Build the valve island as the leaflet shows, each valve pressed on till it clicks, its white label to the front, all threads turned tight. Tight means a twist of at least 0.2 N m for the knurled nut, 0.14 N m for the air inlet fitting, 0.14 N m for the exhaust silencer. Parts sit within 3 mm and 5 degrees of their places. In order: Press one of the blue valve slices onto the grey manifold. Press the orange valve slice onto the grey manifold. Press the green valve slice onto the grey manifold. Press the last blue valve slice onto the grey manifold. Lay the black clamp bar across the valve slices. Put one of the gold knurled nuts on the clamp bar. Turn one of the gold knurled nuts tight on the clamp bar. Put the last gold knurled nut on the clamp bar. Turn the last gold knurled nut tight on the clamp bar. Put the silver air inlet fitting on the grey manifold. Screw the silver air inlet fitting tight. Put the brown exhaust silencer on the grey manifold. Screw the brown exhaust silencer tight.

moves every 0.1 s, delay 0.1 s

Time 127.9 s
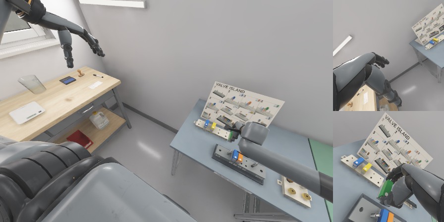C547 R596639328501600501553498585050t517514624i527580624m506580625r486543556e619567226 L426541355500600500448500415096t517513622i529394623m506393625r482393621e382555279

R527503456e507484457
R521504465e503488467
R515509476e501493479
R510513485
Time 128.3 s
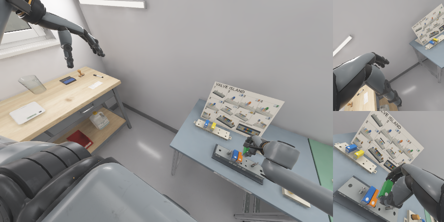C547 R607640310501600501553499585050t517514624i527580624m506580625r486543556e622560208 L426541355500600500448500415096t517513622i529394623m506393625r482393621e382555280

R505515493
R502515498
R500513500500501500500
R499510500
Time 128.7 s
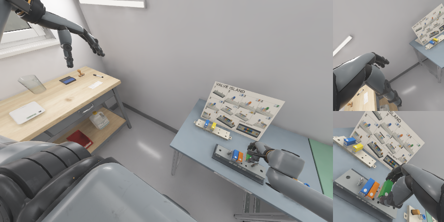C547 R610646305501600500553499585050t517514624i527580624m506580625r486543556e622561205 L426541355500600500448500415096t517513622i529394623m506393625r482393621e382555279

R500505499
hold
Rt503540488m500480494
hold
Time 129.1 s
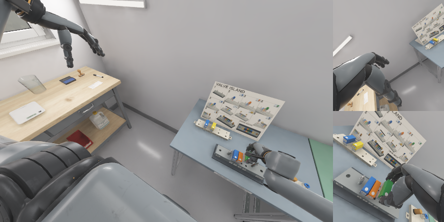C547 R610649305500600501554499584050t517514624i527580624m506580625r486543556e622563205 L426541355500600500448500415096t517513622i529394623m506393625r482393621e382555279

hold
R500501500
R500502501499499500500
R500504501
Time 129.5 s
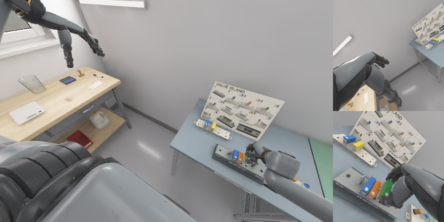C547 R610649305500600501554499584050t516514623i527580624m506580625r486543556e622563205 L426541355500600500448500415096t517513622i529394623m506393625r482393621e382555279

R500506501
R500509500499500501500
R500510500
R500512500
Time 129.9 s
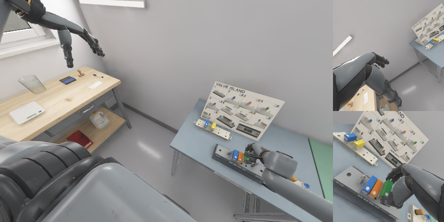C547 R610651306500600499553501585050t516514623i527580624m506580625r486543556e622564206 L426541355500600500448500415096t517513622i529394623m506393625r482393621e382555279

R500512500
R500510500
R500508500
R500506500
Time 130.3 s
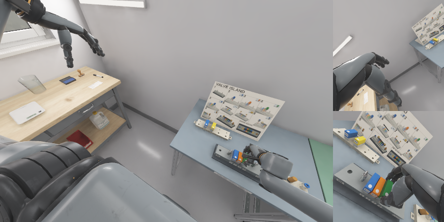C547 R610656306499600499553501585050t516514623i527580624m506580625r486543556e621567207 L426541355500600500448500415096t517513622i529394623m506393625r482393621e382555279

R500504500t506540488
R500503499
hold
hold
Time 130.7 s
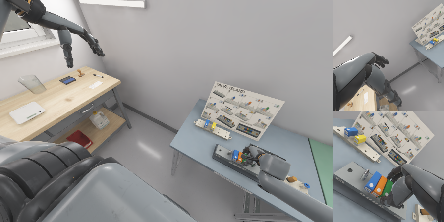C547 R610659306499600499553501585050t517514624i527580624m506580625r486543556e621569208 L426541355500600500448500415096t517513622i529394623m506393625r482393621e382555279

hold
R500503500500499499500
R499506500501499499500
R500509499501500499500
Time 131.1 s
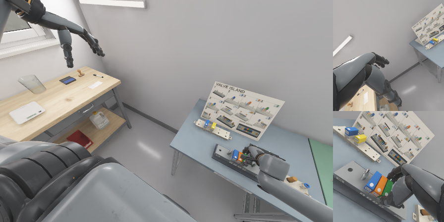C547 R610659306500600499552501585050t517514624i527579624m506580624r486543556e621569208 L427541355500600500448500415096t517513622i529394623m506393625r482393621e382555280

R500512499e499503503
R500515499e498506504
R501518499t503540488e498508502
hold
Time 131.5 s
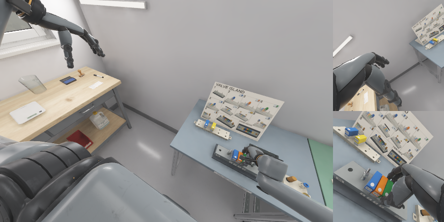C547 R611660307502600501553499585050t517513623i526579624m506579624r486543556e621570209 L427541355500600500448501415096t517513622i529394623m506393625r482393621e383556280

hold
hold
R500512498
R500508498
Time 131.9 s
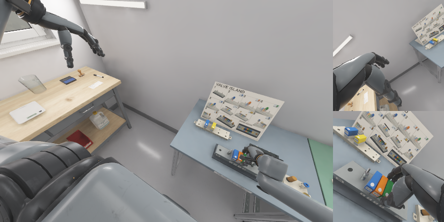C547 R611660307501600501553499585050t516513623i526579624m506579624r486543556e622570210 L427541355500600500448501415096t517513622i529394623m506393625r482393621e383556280

R500504499
R500500499
R500498499
R500496499
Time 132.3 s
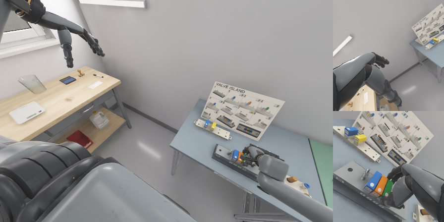C547 R610659306501600500553500585050t516513623i526579624m506579624r486543556e621569208 L426541355500600500448500415096t517513622i529394623m506393625r482393621e382555279

hold
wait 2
Rt501521497i499490499m500490498
Rt500499500i500499500m500499500
Ri500501500m500501500
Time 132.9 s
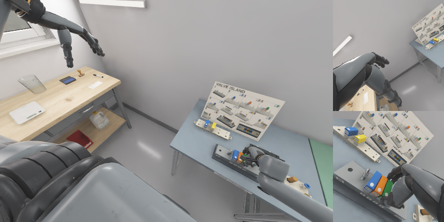C547 R610659305501600500553500585051t517513623i527580625m506580625r486543556e620569207 L426541355500600500448500415096t517513622i529394623m506393625r482393621e382555279

Rt500499500i500501500m500501500
Rt500499500i500502500m500502500
Rt500498500i500503500m500502500
Rt500493500i501509500m500509500r500499504
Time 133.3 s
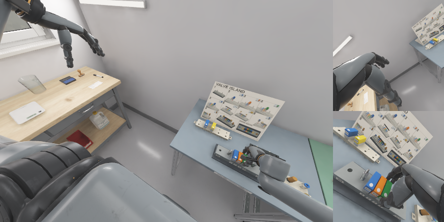C547 R610658306501600500553499585056t517510623i527582625m506582625r486543556e621568208 L426541355500600500448500415096t517513622i529394623m506393625r482393621e382555280

Rt500495500i501507500m500508500r500497506
Ri500503500m500504500r500497507
Rt500501500i500499500m500499500r500499506
Rr500500504
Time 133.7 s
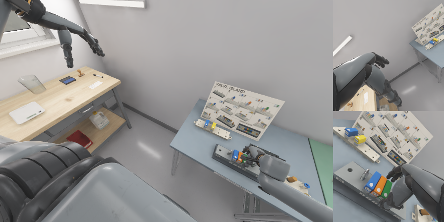C547 R610658306501600500553500585068t517505623i527589625m506589625r487540563e621568207 L426541355500600500448500415096t517513622i529394623m506393625r482393621e382555279

Ri500499500r500500503
hold
Rr500500501
hold
R500497500
R500493500
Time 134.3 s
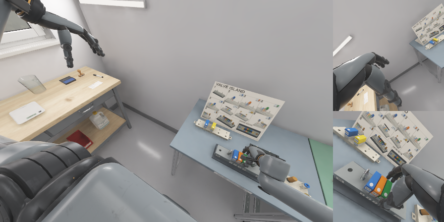C547 R610658306501600500553500585066t517506623i527588625m506588625r487540567e621568207 L426541355500600500448500415096t517513622i529394623m506393625r482393621e382555279

R500487500
R500481500
R499478502t500499500i500501500m500501500
R497478506
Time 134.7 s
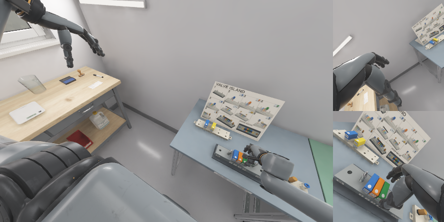C547 R610653305501600500553500585066t517506623i527588625m506588625r487540567e621565206 L426541355500600500448500415096t517513622i529394623m506393625r482393621e382555279

R494482512
R489488522
R483494533e497507532
R478497543e494510541
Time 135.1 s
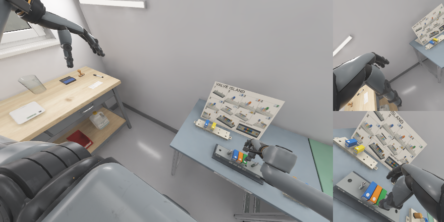C547 R607646311501600500553500585067t517505623i527588625m506589625r487540567e622564210 L427541355500600500448500415096t517513622i529394623m506393625r482393621e382555280

R474499550e489514547
R472500554e484515550
R471499556501500500500e479514552
R470500556e473513553
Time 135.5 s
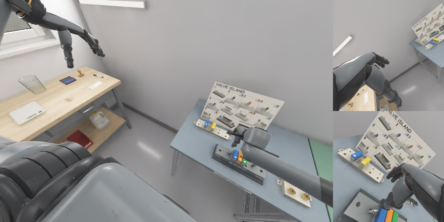C547 R597645331500600499553500585067t517505623i527588625m506589625r487540567e617569230 L426541355500600500448500415096t517513622i529394623m506393625r482393621e382556279

R470501556e468511551
R471503556e462510549
R473509551e459510544
R477515544e458509536
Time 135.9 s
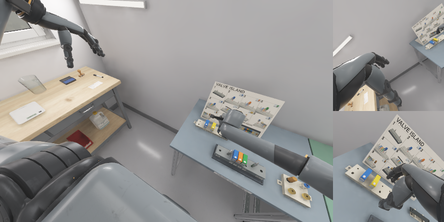C547 R585646356500600499553500585067t517505623i527588625m506589625r487540567e604574252 L426541355500600500448500414096t517513622i529394623m506393625r482393621e382555279

R482519534
R488519525
R493518514
R498514506
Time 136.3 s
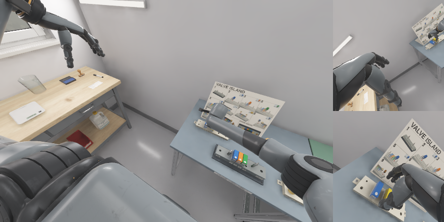C547 R576653371500600499553500585067t517505623i527588625m506589625r487540567e587578266 L427541355500600500448500414096t517513622i529394623m506393625r482393621e382555279

R501509501501499500500
hold
R501501500501500500500
R500500500
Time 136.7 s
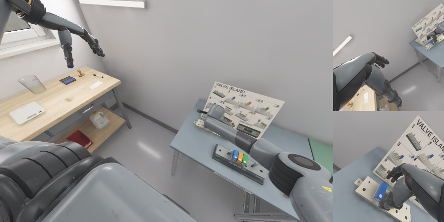C547 R576657373500600500552500585067t517505623i527588625m506589625r487540567e583580267 L426541355500600500448500415096t517513622i529394623m506393625r482393621e382555279

hold
R500500500
R500502500
R499505500
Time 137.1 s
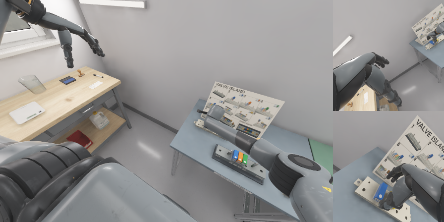C547 R576657373500600501552499585067t517505623i527588625m506589625r487540567e583580267 L426541355500600500448500415096t517513622i529394623m506393625r482393621e382555279

R499507500500501500500
R500509500
R499510500500501500500
R499510500t500506500i500495500m500495500
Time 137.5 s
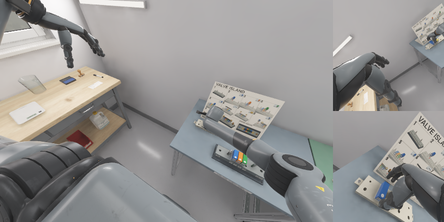C547 R576660373500600501553499585067t517505623i527588625m506589625r487540567e581582267 L426541355500600500448500415096t517513622i529394623m506393625r482393621e382555279

R500509500500501500500
R500507500i500495500m500495500
R499505500t500504500i500495500m500495500
R500503500t500504500i500495500m500495500
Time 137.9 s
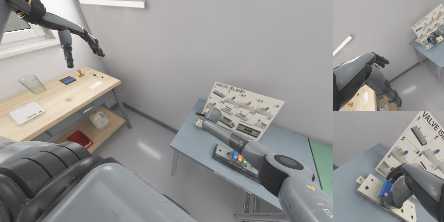C547 R575664373500600500554500584056t517511623i527583625m506583625r487540567e577584268 L426541355500600500448500415096t517513622i529394623m506393625r482393621e382555279

Rt500504500i500499500m500498500
Rt501513499i500494500m500494499r500500499
Rt502528495i499487498m500487496r500500497
Rt503539490i498480497m500481495
Rm500481495r500500497
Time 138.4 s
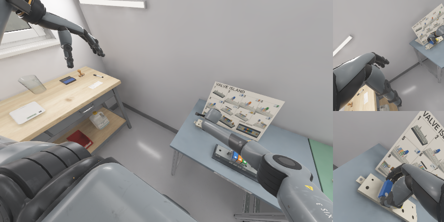C547 R575664373500600501554499584051t517514623i527580625m506581624r487540565e577584268 L427541355500600500448500415096t517513622i529394623m506393625r482393621e382555279

Rt504540488i498479496m500479494r500500497
Rr500500497
R500499499r500500497
R500496500
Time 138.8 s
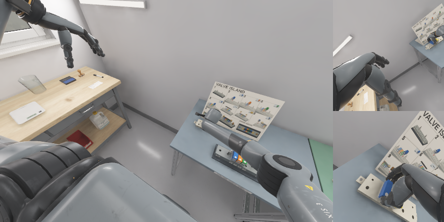C547 R575664373500600501554499584050t516514623i527580625m506581624r487540561e577584268 L427541355500600500448500415096t517513622i529394623m506393625r482393621e382555279

R500492500r500501497
R500484500
R501476500
R501469498r500501499e521483498
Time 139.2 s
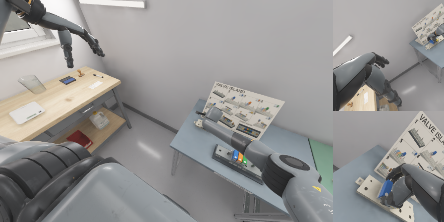C547 R575660373500600501554499584050t516514623i527580625m506581624r487541558e579583267 L426541355500600500448500415096t517513622i529394623m506393625r482393621e382555279

R503465495
R507464489
R512468480t505539488r500501499
R517476470
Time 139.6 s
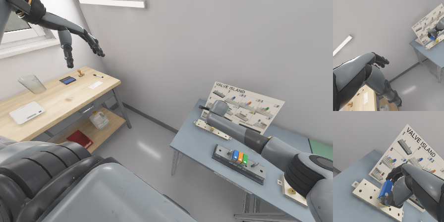C547 R577645370500600501554499584050t516514623i527580625m506581624r487542557e590576265 L426541355500600500448500415096t517513622i529394623m506393625r482393621e382555279

R522485461e539490467
R527492454e539490461
R530498448e537492454
R531501446e533492450
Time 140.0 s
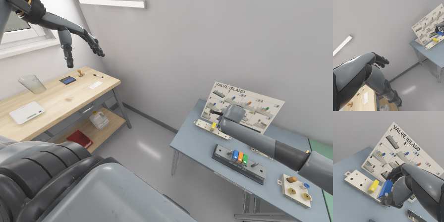C547 R587639353501600501554498584050t516514623i527580625m506581624r486543556e606571251 L426541355500600500448500415096t517513622i529394623m506393625r482393621e382555279

R531501445e528490449
R532501445e524487447
R531501445e519486446
R530501446e514483448
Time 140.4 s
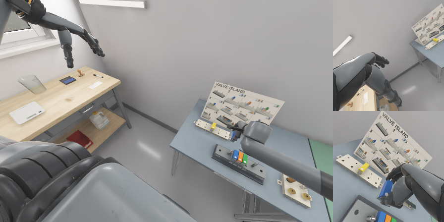C547 R600639330501600501554498584050t516514623i527580625m506581624r486543556e618567229 L426541355500600500448500415096t517513622i529394623m506393625r482393621e382555279

R529501449e510480450
R526502455
R521503463
R515506473
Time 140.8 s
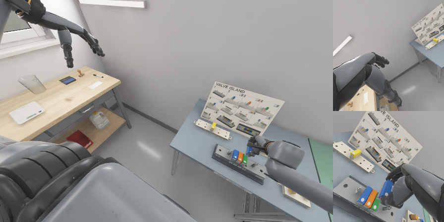C547 R611640309500600501554499584050t516514623i527580625m506581624r486543556e622560208 L426541355500600500448500415096t517513622i529394623m506393625r482393621e382555280

R510511482
R506514490
R503515496
R500513499
